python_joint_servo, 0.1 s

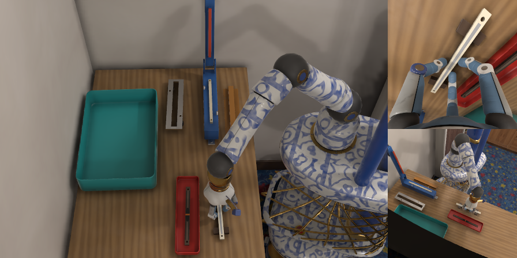R joints -35 37 27 92 -19 56 46, 355 410 24, 0 1 -100, 93 37 0, 28, tips 0 -21 149, 19 11 148, -19 11 148. Torso joints 398. Camera 159 1132 1448, 21 -56 -80, -94 -33 -2
arm.servo_j([-0.615, 0.645, 0.467, 1.599, -0.329, 0.972, 0.806])
arm.gripper.move(0.028)
arm.move_thumb(0.000, -0.021, 0.149)
arm.move_index(0.019, 0.011, 0.148)
arm.move_middle(-0.019, 0.011, 0.148)
torso.move(0.398)

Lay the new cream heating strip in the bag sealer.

arm.gripper.move(0.019)
arm.move_thumb(0.000, -0.016, 0.149)
arm.move_index(0.015, 0.009, 0.147)
arm.move_middle(-0.015, 0.009, 0.147)
